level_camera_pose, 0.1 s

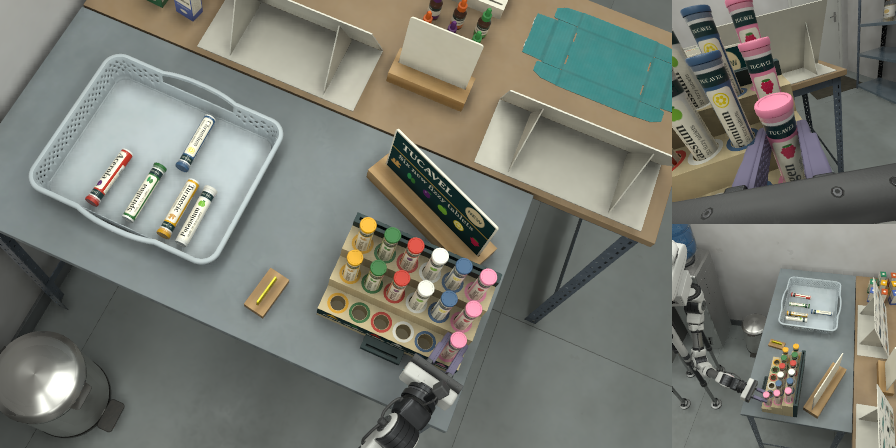R 346 1509 344, 57 15 81, 82 0 -57, 28. Base. Camera 2494, 7 93 37, 100 -7 0
R586877336557515581582500443028 B500500500

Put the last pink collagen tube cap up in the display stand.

R586877336557515581582500443043
